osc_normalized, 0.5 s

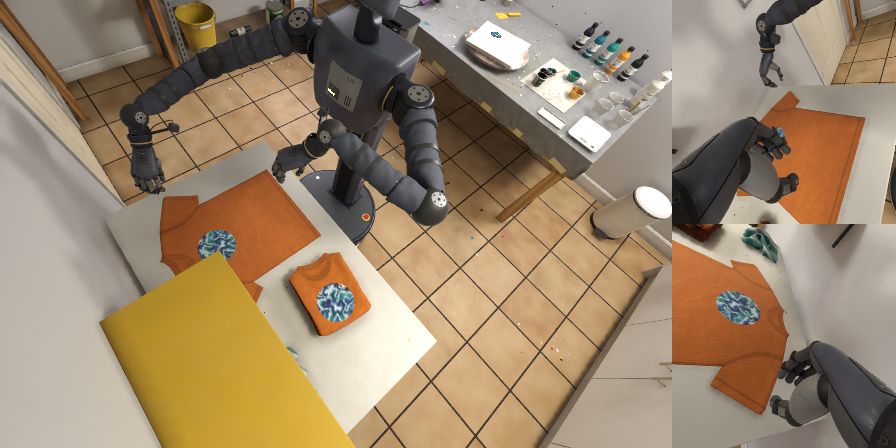R 683 -276 117, 0 0 -100, 65 76 0, 25, tips 16 27 123, 21 67 125, 4 69 125, -12 70 122, -28 73 109. L 409 58 258, 0 1 -100, -68 74 1, 29, tips 15 -25 124, 21 -68 125, 4 -69 125, -12 -70 122, -28 -72 109. Base. Camera 812 458 1040, -42 -21 -89, -65 75 13

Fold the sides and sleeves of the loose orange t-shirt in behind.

[0.024, 0.004, -0.093, 0.000, 0.000, 0.000, 0.35, 0.000, 0.000, 0.000, 0.000, 0.006, 0.002, 0.000, 0.000, 0.000, 0.000, 0.000, 0.000, 0.000, 0.000, 0.000, -0.115, -0.487, -0.357, -0.009, 0.000, -0.542, 0.35, 0.000, 0.013, 0.006, 0.000, -0.011, 0.000, 0.000, 0.000, 0.000, 0.000, 0.000, 0.000, 0.000, 0.000, 0.000, 0.000, 0.000, 0.000]
